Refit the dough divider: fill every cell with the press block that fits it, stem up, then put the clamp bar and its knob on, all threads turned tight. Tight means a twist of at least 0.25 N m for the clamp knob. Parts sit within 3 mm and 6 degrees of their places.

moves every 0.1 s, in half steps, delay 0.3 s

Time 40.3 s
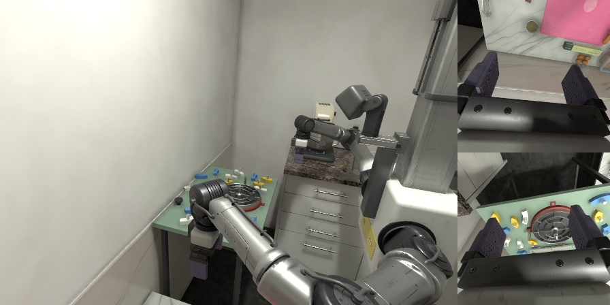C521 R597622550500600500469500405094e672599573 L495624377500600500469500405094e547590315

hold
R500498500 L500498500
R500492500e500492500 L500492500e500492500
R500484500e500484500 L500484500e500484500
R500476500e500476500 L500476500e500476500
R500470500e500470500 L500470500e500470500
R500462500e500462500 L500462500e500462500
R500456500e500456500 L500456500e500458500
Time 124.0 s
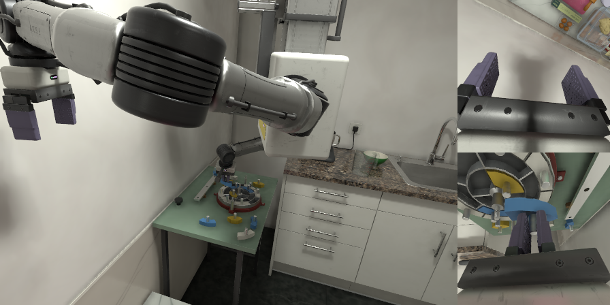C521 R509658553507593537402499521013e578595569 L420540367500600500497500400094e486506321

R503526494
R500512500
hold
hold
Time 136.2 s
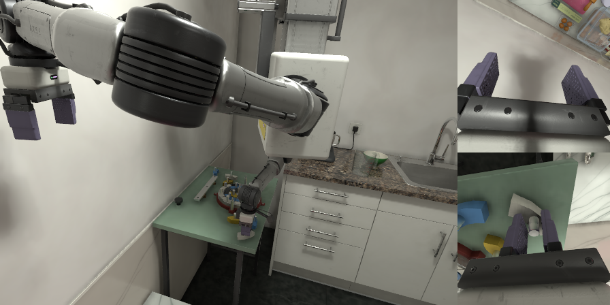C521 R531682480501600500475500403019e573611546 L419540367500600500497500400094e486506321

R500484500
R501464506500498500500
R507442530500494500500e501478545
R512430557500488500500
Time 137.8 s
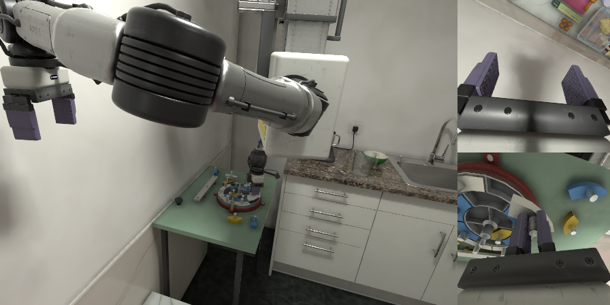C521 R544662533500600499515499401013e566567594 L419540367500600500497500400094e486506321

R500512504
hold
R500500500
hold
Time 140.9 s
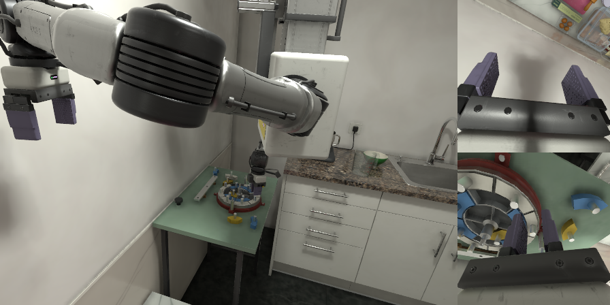C521 R545663531500600500527500404029e566567594 L419540367500600500497500400094e486506321

R493520429500488500500
R497514452500492500500
R498508471
R501504488500498500500
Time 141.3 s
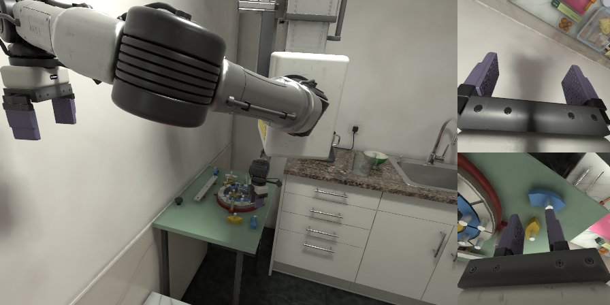C521 R543666509500600500539500408034e570586581 L419540367500600500497500400094e486506321

hold
hold
hold
R498518501
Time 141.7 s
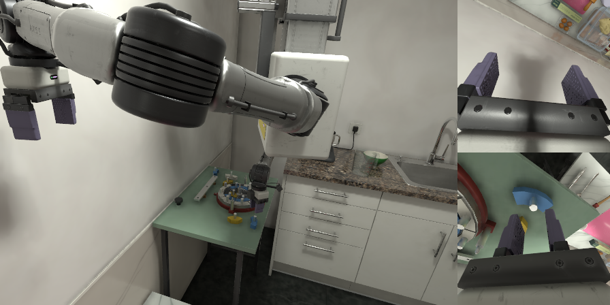C521 R543668503500600500541500409034e571593575 L419540367500600500497500400094e486506321

R498540501
R497554499
R499556498500500500466
R500544500
R500528500
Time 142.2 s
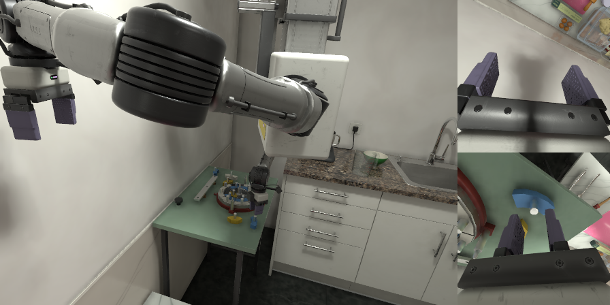C521 R543672504500600500541500409034e570594573 L419540367500600500497500400094e486506321

R501512502
hold
hold
R500500500
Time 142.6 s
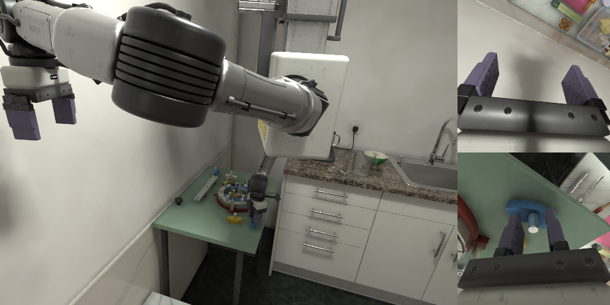C521 R542681503500600500541500409031e570597570 L419540367500600500497500400094e486506321

hold
hold
R500482500
R499462507
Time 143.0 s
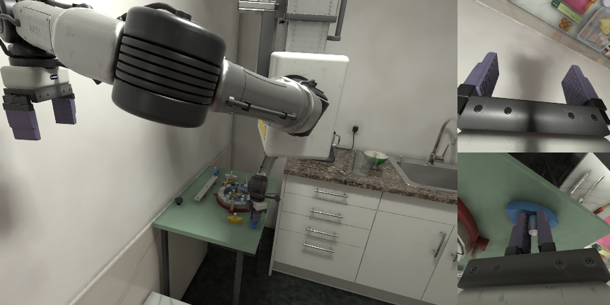C521 R543681504500600500541500409013e570597570 L419540367500600500497500400094e486506321

R500436534500504500500
R500418564500508500500
R502416592500510500500e480402590
R501428608500512500500
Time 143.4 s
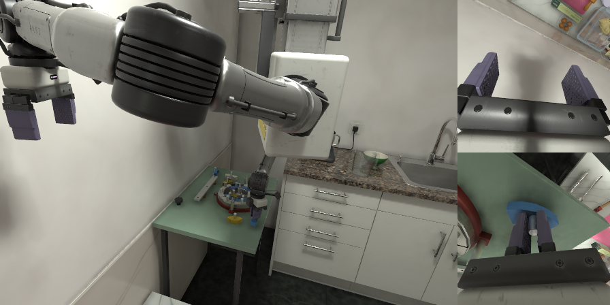C521 R543676505500600500541500409013e571595572 L419540367500600500497500400094e486506321

R501444620500516500500
R502462626500516500500
R501490624500516500500
R499516612500514500500
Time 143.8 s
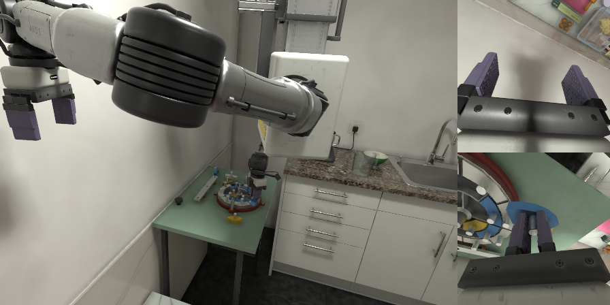C521 R543660524500600500534500406013e567577589 L419540367500600500497500400094e486506321

R500540580500510500500
R501554547500506500500
R501548520
R501530506
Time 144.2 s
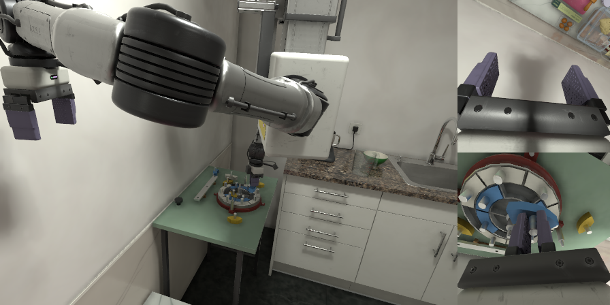C521 R543659548500600500523500403013e559553601 L419540367500600500497500400094e486506321

R501514502
hold
hold
hold
